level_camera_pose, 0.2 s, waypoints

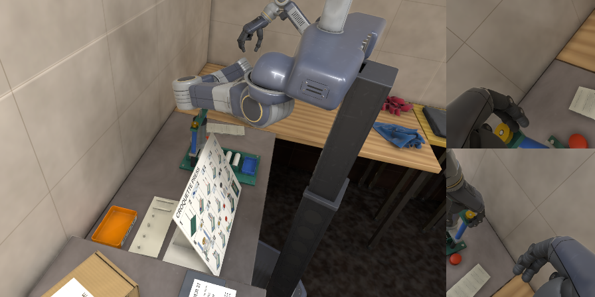R 172 507 1334, 0 100 -1, -97 0 -23, 42, tips 15 18 125, 24 76 125, 7 75 125, -10 41 66, -22 39 59. L 38 696 1152, 0 100 0, 84 0 -55, 42, tips 15 -19 124, 24 -75 125, 7 -78 126, -10 -40 66, -21 -39 59. Base. Camera 1744, 7 63 77, 99 -10 0
R543627584500600499403500477042t500500500i500500500m500500500r500500500l500500500 L510674538500600500584500445042t500500500i500500500m500500500r500500500l500500500 B500500500

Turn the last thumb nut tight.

R543627583500600500403500476043i500500501 L510674532500600500584500445038i500501500m499506499r500500499l501500500
